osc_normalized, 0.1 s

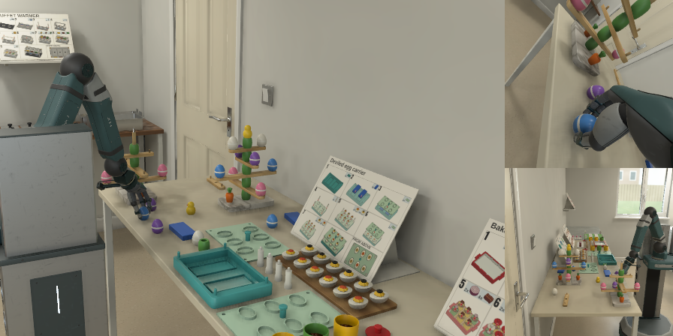R 265 -369 26, -17 -20 -96, 75 -66 0, 33, tips 15 22 124, 21 70 126, 4 70 125. Base. Camera -1611 194 745, 85 -46 -27, -47 -88 3

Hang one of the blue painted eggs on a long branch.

[0.006, 0.004, 0.057, 0.000, 0.000, 0.000, 0.63, 0.000, 0.000, 0.000, 0.000, 0.000, 0.000, 0.000, -0.012, -0.002, 0.000, 0.000, 0.000]
